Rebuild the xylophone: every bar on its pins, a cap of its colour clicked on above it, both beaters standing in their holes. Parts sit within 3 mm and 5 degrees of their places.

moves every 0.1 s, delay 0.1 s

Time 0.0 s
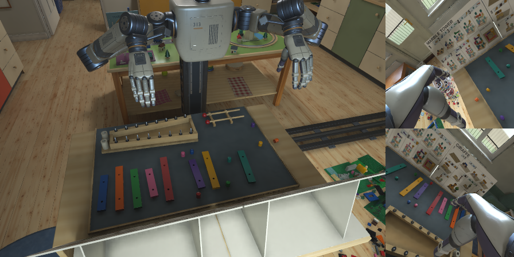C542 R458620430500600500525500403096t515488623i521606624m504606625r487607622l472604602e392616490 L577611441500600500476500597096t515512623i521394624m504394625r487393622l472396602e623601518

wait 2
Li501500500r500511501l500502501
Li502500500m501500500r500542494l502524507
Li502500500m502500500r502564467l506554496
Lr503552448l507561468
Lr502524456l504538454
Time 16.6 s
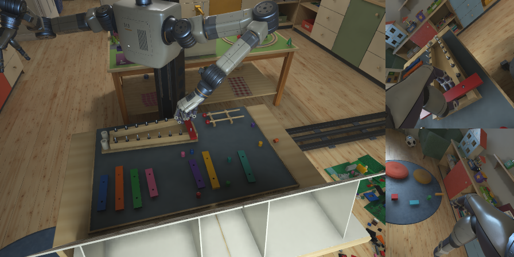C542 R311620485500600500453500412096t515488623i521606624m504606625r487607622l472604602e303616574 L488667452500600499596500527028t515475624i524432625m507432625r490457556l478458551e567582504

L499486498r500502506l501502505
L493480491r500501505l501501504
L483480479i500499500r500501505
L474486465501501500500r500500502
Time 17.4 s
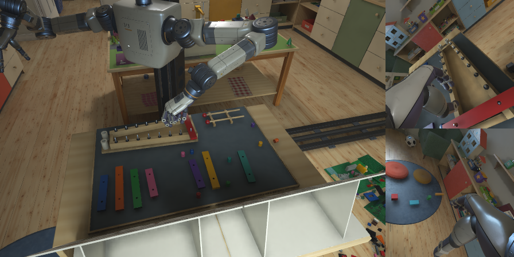C542 R311620485500600500453500412096t515488623i521606624m504606625r487607622l472604602e303616574 L476659436500600500597500526033t515477624i524429625m506429625r490460565l478461559e564594488

L463503449
L463505450
L463506450
L463507450499501500500
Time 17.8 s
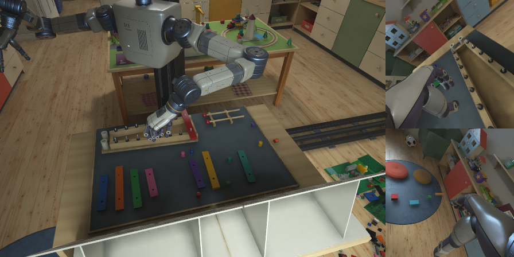C542 R311620485500600500453500412096t515488623i521606624m504606625r487607622l472604602e303616574 L462660416500600501597500525033t515477624i524429625m506429625r490460566l478461559e551615469

L463508450e449524462
L463510450
L463512450499501499500
L464515452
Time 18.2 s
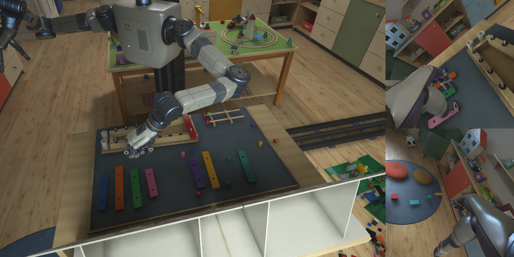C542 R311620485500600500453500412096t515488623i521606624m504606625r487607622l472604602e303616574 L448663397500600501597500524033t515477624i524429625m506429625r490460566l478461559e532626454

L465518452
L471520459499501500500
L480521471
L489516483
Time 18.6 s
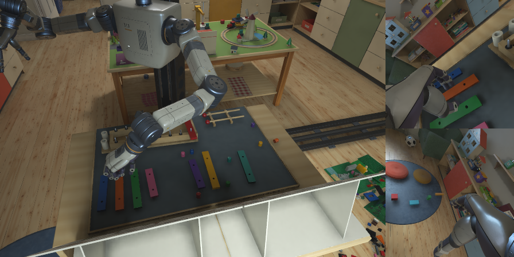C542 R311620485500600500453500412096t515488623i521606624m504606625r487607622l472604602e303616574 L435669380500600502597499523033t515477624i524429625m506429625r490460566l478461559e509629445

L496509492
hold
hold
hold
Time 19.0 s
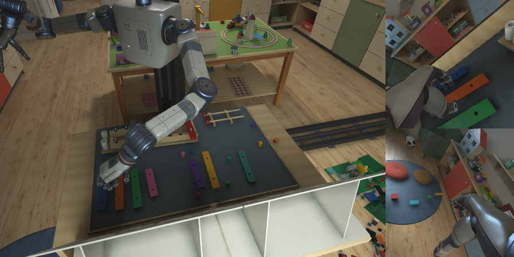C542 R311620485500600500453500412096t515488623i521606624m504606625r487607622l472604602e303616574 L432674376500600501598500522033t515477624i524429625m506429625r490460566l478461559e503630443

L501500500
hold
hold
L501500500
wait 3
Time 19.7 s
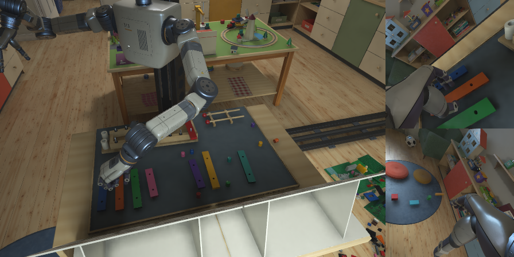C542 R311620485500600500453500412096t515488623i521606624m504606625r487607622l472604602e303616574 L432674376500600501597500522033t515477624i524429625m506429625r490460566l478461559e503630444

L500502500
L501505500499499500500
L501509500
L501511500t500496500i500504500m500505500
L500509500
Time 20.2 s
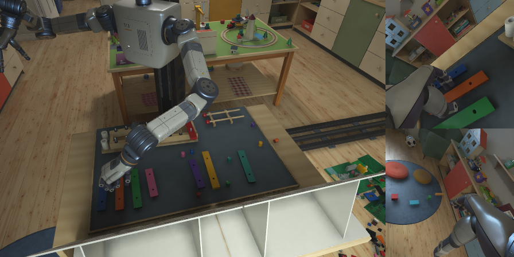C542 R311620485500600500453500412096t515488623i521606624m504606625r487607622l472604602e303616574 L433676376500600500597500523033t515477624i524429625m506429625r490460566l478461559e504631444

L499506500t500496500i500504500m500505500
Lt500497500i500504500m500505500
Lt500496500i500504500m500505500
Lt500498500i500505500m501500500
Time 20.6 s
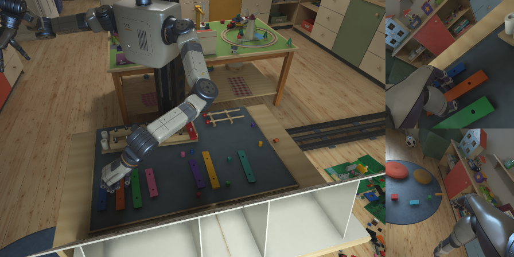C542 R311620485500600500453500412096t515488623i521606624m504606625r487607622l472604602e303616574 L433677376500600500597500523024t515474624i524434625m506435626r490460566l478461559e504632444

L500501500t501487497i499505499m500505498r500500499l501500499
L501492501t502473491i498510496m499511495r500500497l501500497
L504480505t504464485i498515494m499516492
L512470517t504467486r500500497e528489504
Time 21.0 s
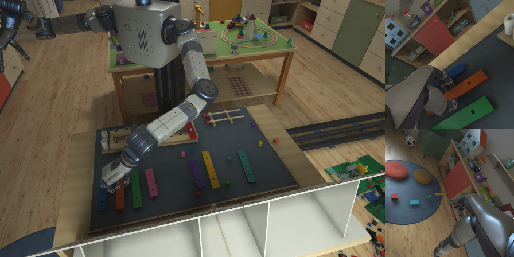C542 R311621485500600500453500412096t515488623i521606624m504606625r487607622l472604602e303616574 L433676376500600500597500523021t515471624i523435625m506436625r490460564l479461558e504632444

L521469531t503466486i498518494m499518492r500500497l501500498e544489510
L529472542l501499498
L532476547t503468486i497517494r500500497l500499498
L533479549t503470488i498515495m500516494r500500497l500500498
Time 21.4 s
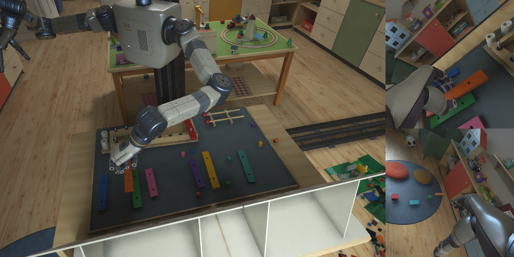C542 R311620485500600500453500412096t515488623i521606624m504606625r487607622l472604602e303616574 L441665387500600499597500523020t515471624i524436625m505436625r490460561l479460555e518628447

L534482551t503472489i498514495m501514494l500500498
L534483552501499501500t502474490m501513494r500499497l500499498
L535485553t502476491i499512496m500513494l500499498
L535488553t502477492m499512495
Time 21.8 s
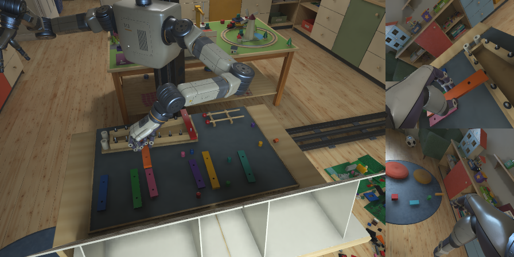C542 R311620485500600500453500412096t515488623i521606624m504606625r487607622l472604602e303616574 L454658407500600499597500524020t515471624i523436625m507436625r490460558l479459552e539623458

L536490553i499511496r500499499l500499499
L536492553t502477493i498510497
L536495553r500499499
L535501552
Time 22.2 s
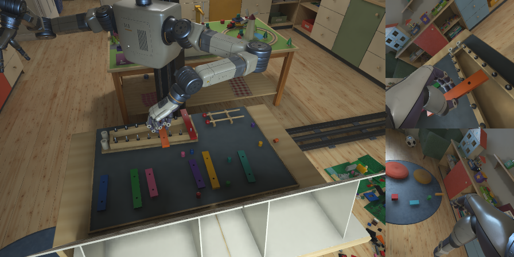C542 R311620485500600500453500412096t515488623i521606624m504606625r487607622l472604602e303616574 L467654426500600499597500524020t515472624i524436625m506436625r490459557l478458551e556608475

L533507549e519448552
L525514536t501477492i499511497r499499499e511467538
L516517522
L507514510
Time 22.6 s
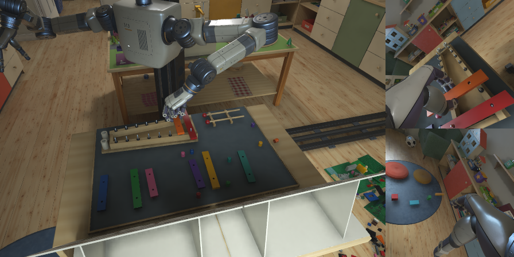C542 R311620485500600500453500412096t515488623i521606624m504606625r487607622l472604602e303616574 L478657443500600499597501524020t516472624i524436625m506436625r490458556l478458551e565589494

hold
hold
L500500500
hold
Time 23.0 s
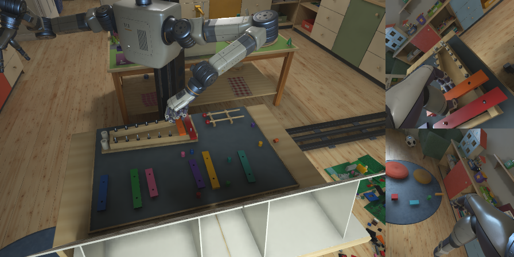C542 R311620485500600500453500412096t515488623i521606624m504606625r487607622l472604602e303616574 L480660445499600500597501524020t515472624i524436625m506436625r489458556l478458551e565587496

hold
hold
L499500500
hold
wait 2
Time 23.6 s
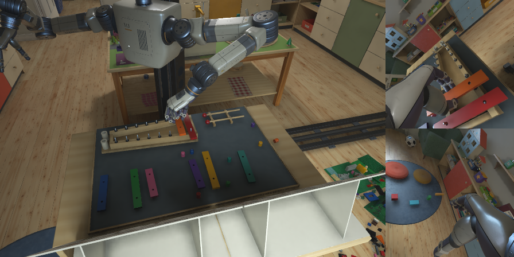C542 R311620485500600500453500412096t515488623i521606624m504606625r487607622l472604602e303616574 L479660445500600500597500524020t515472624i524436625m506436625r489458556l478458551e565588495

hold
L500501500
L500502500
L500503500
L500505500
L500506500
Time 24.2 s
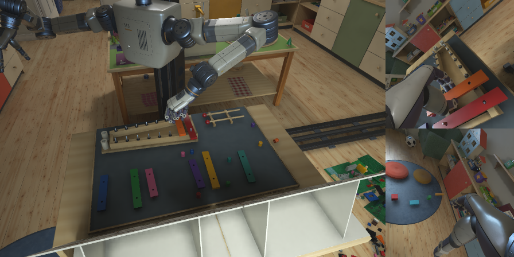C542 R311620485500600500453500412096t515488623i521606624m504606625r487607622l472604602e303616574 L479661445500600500597500524020t515472624i524436625m506436625r489458556l478458551e565588495

L500506500
L500505500
L500505500
L500506500
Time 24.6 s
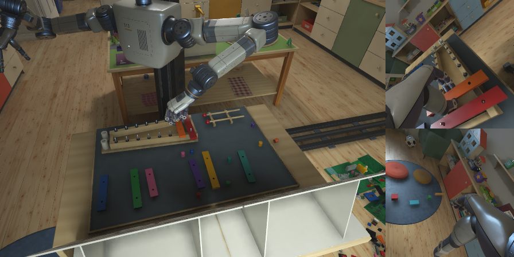C542 R311620485500600500453500412096t515488623i521606624m504606625r487607622l472604602e303616574 L479663445500600500597500524020t515472624i524436625m506436625r489458556l478458551e565588494

L500506500
L500506500
L500506500
L500506500
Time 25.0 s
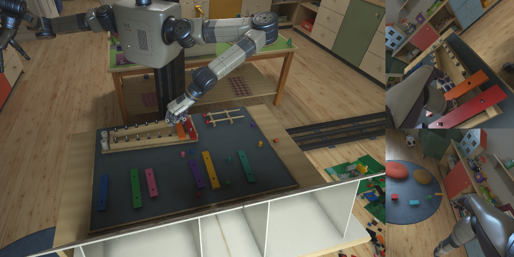C542 R311620485500600500453500412096t515488623i521606624m504606625r487607622l472604602e303616574 L479665445500600500597500524020t515472624i524436625m506436625r489458556l478458551e565589494

L500505500
L500503500
hold
hold
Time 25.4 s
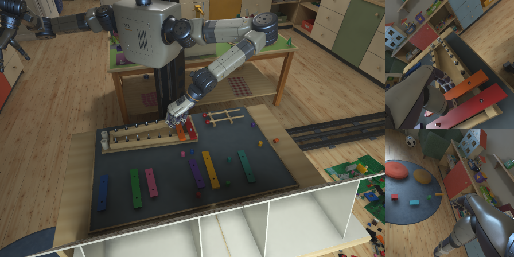C542 R311620485500600500453500412096t515488623i521606624m504606625r487607622l472604602e303616574 L479667445499600500597501524020t515472624i524436625m506436625r489458556l478458551e565589493

Lt501488497i499505498m500506498
L501501500t501500500i500500501m500501500
Lt500502500i500498500m500498500
L502499500t500501500i500499500m500499500
L502490499t500502500i500498500m500498500
L504479496t500505500i500495500m500495500r500500501l500500501
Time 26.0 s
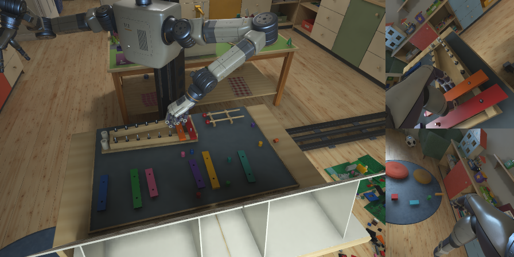C542 R311621485500600500453500412096t515488623i521606624m504606625r487607622l472604602e303616574 L480667445500600500597500524025t516474625i524434626m506434626r489458556l478458551e565589493

L510475484m500494500r500500503l501502503
L518479471500501500500t500502500m500496500r500501503l501503504
L527489457r500502506l501502506
L531498451500502500500r500500504
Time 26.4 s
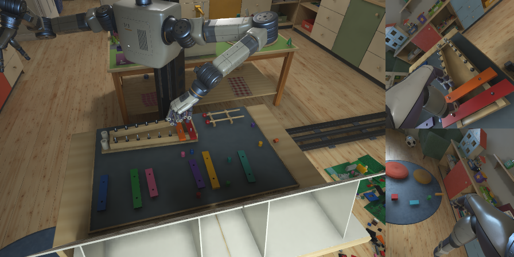C542 R311620485500600500453500412096t515488623i521606624m504606625r487607622l472604602e303616574 L484658437500600500597500524034t516478625i524429626m507429626r490458559l479461554e565588495

L534506448r500500504
L533509448500501499500l500500502
L533513448500501499500r500500502
L532517449r500500502
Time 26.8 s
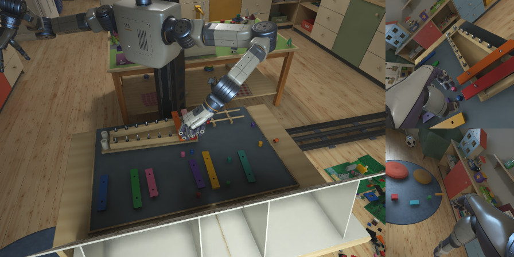C542 R311620485500600500453500412096t515488623i521606624m504606625r487607622l472604602e303616574 L497660418500600500598500522033t516477625i524429626m507429626r490459564l478461558e564595489

L531522451500501499500t499500500
L530525454500501499500r500501501l501500501
L523525465
L515523478r500501501
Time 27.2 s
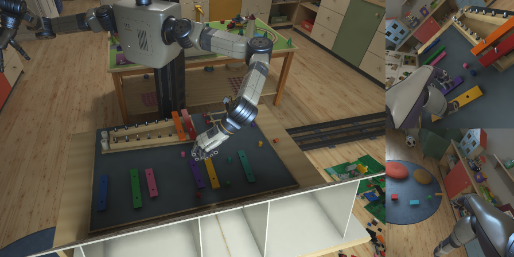C542 R311620485500600500453500412096t515488623i521606624m504606625r487607622l472604602e303616574 L508669399500600501598500520034t515477625i524429626m507429626r490459565l479461559e558606478

L507514490
hold
L500501499
hold
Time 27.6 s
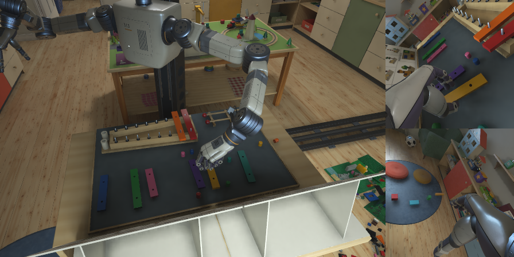C542 R311620485500600500453500412096t515488623i521606624m504606625r487607622l472604602e303616574 L511673395500600500598500520034t515477625i524429626m507429626r490460566l479461560e555610473

hold
L500503500500501500500
L500506500
L500510500499501501500
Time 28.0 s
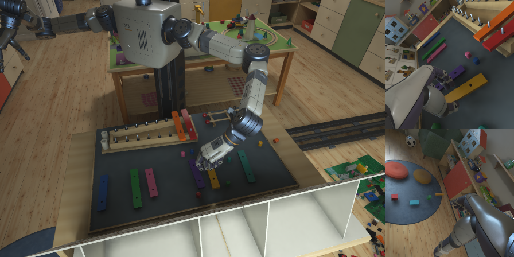C542 R311620485500600500453500412096t515488623i521606624m504606625r487607622l472604602e303616574 L511674395500600500598500520034t515477625i524429626m507429626r490460566l479461560e555611473

L500511500t500494500i500506500m500506500
L501509500
L500505500t500494500i500506500m500506500
Lt500494500i500505500m500505500
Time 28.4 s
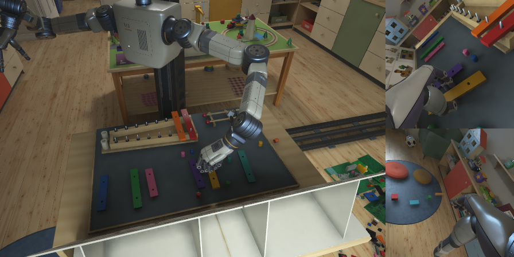C542 R311620485500600500453500412096t515488623i521606624m504606625r487607622l472604602e303616574 L511677395500600499598500519025t515474625i524434626m507434626r490460566l479461560e555611473

Lt501493498i499504499m500504498
Lt502479493i498510497m499509496r500500497l500500498
L500502500t504467487i498515494m499514493
L499491501t504468488i498513495m499512495r500500497l501500497
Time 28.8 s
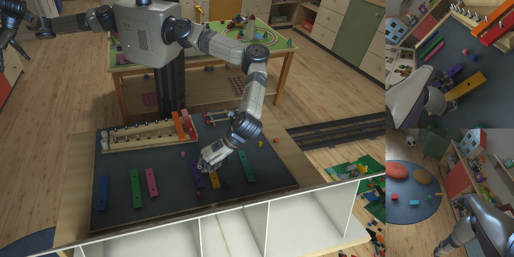C542 R311620485500600500453500412096t515488623i521606624m504606625r487607622l472604602e303616574 L511677395500600499598500519021t515473624i523437625m506437625r490460565l479461559e555611473

L497478502t504468488i498515495m499514495r500500497l501499497
L491464509500500500500m499514494r500500497
L483460519t503470489r500500497l500500498
L474463530500499500500t503472490i498514495m500513494r500500497l500500498
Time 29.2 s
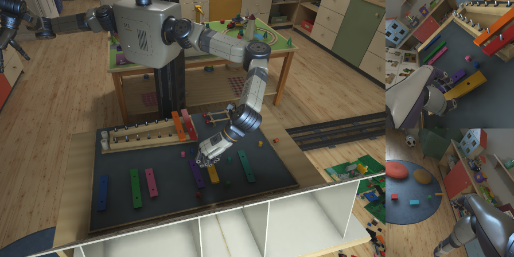C542 R311620485500600500453500412096t515488623i521606624m504606625r487607622l472604602e303616574 L509669397500600499598500519020t515471624i524436626m506436625r490460561l479460556e556609474

L468469536t503475491i498513496m500511495l500500498
L465477539t502477492i498512496m500510496r500499497l500499498
L463483540501499500500t502478493i499511497l500499498
L462488542501498500500t502479493m499509496l500499498
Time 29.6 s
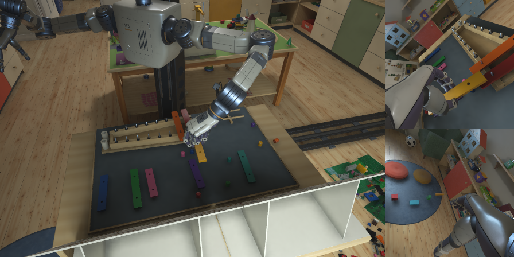C542 R311620485500600500453500412096t515488623i521606624m504606625r487607622l472604602e303616574 L497658411500600499598500520020t515472624i523436625m506436625r490460558l478460553e561601482

L461492543t502480494i499510497r500499499
L462495543500499501500l500499499
L462499543500499501500r500499499e503497507
L463504541r500499499e502501503
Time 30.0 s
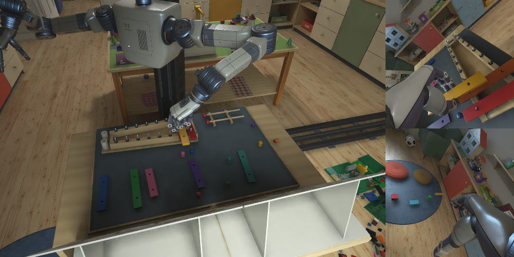C542 R311620485500600500453500412096t515488623i521606624m504606625r487607622l472604602e303616574 L483655427500600499598500522021t515472624i524436626m506436625r490459557l478459551e563596487

L464508539500499501500t502479493i498511496e499503498
L472513530
L482515520t502477492m500510496r499499500
L492511509501499500500t503475492i498512496m500511496
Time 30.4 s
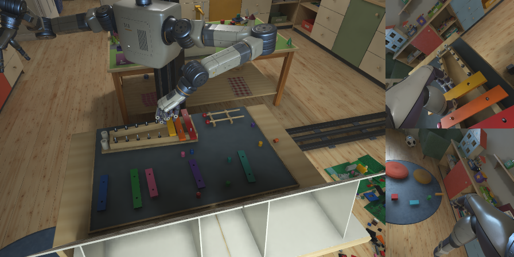C542 R311620485500600500453500412096t515488623i521606624m504606625r487607622l472604602e303616574 L470658441500600499597500523021t515472624i524436625m506436625r490458556l478458551e563596487

Lt503474491i498513496
L500501500
Lm499512495
hold
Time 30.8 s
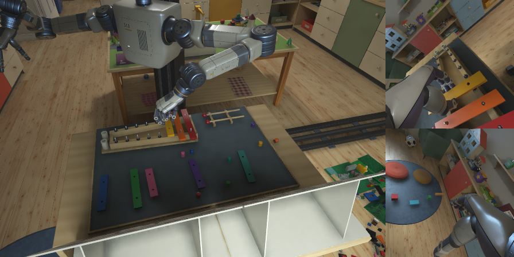C542 R311620485500600500453500412096t515488623i521606624m504606625r487607622l472604602e303616574 L469660442500600500597500524020t515471624i524436625m506436625r489457556l478458551e563597486

L500501500499500500500t503476492
L501501500499499501500
L501502500498499501500
L501503500i498512496m500511496
